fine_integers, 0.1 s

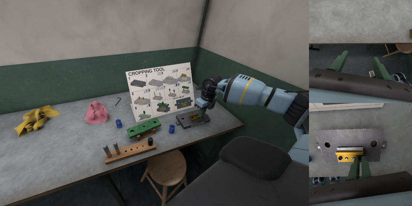R 449 -534 61, -1 0 -100, -2 -100 0, 8. L 461 330 146, 42 -20 -89, -44 -90 0, 68. Base. Head -32 39. Camera 176 -45 546, 66 -41 -63, -53 -85 0
44856,-53418,6109,31395,-297,-81,768,46118,32962,14615,28751,-6669,7078,6787,0,0,0,-5578,6822

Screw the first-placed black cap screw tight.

44961,-53251,6110,30993,-5071,-85,0,46132,32954,14615,28752,-6670,7078,6787,-2,-16,0,-5573,6822
